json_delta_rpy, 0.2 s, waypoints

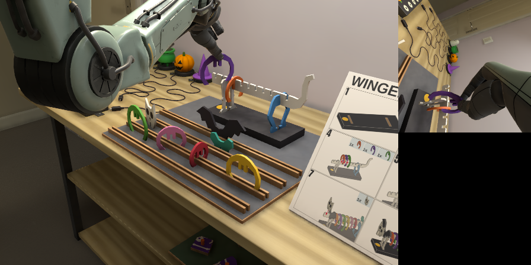R 532 439 219, 59 14 -79, 7 97 23, 0, tips 19 49 148, 22 67 149, 8 54 76, -14 51 68. Base. Camera 108 -402 464, 36 82 -44, 91 -41 -1

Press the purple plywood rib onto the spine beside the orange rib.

{"arm": {"position": {"x": 39.8, "y": 4.6, "z": 8.0}, "rotation": {"roll": 0.1, "pitch": -0.7, "yaw": 8.5}, "thumb": {"thumb_x": 4.2, "thumb_y": 30.0, "thumb_z": -14.8}, "index": {"index_x": 6.2, "index_y": -28.7, "index_z": -14.0}, "middle": {"middle_x": 0.0, "middle_y": 0.0, "middle_z": -0.2}, "ring": {"ring_x": 0.0, "ring_y": 0.0, "ring_z": -0.1}}, "base": {"forward": -0.1, "left": 0.0, "turn_left": 0.0}}
